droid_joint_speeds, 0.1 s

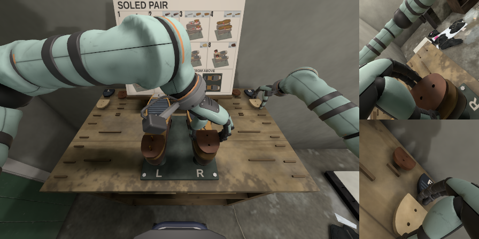R joints 64 65 -31 77 83 -76 42, 686 -384 21, 0 1 -100, 100 1 0, 66, tips 13 1 105, 18 79 106, 3 81 105. L joints 112 46 -62 116 123 -73 29, 388 -65 178, -1 1 -100, 0 100 1, 50, tips 13 -9 104, 17 -72 105, 3 -72 105. Torso joints 122. Base. Head 0 33. Camera 238 -1 419, 64 0 -77, 0 -100 0

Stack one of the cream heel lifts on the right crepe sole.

[-0.01, -0.01, 0.00, -0.01, -0.01, 0.02, -0.01, 0.20, 0.000, 0.000, 0.000, 0.000, 0.000, 0.000, 0.000, 0.000, 0.000, 0.00, 0.00, 0.00, 0.00, 0.00, 0.00, 0.00, 0.56, 0.000, 0.000, 0.000, 0.000, 0.000, 0.000, 0.000, 0.000, 0.000, 0.000, 0.000, 0.000, 0.00, 0.00, 0.00]
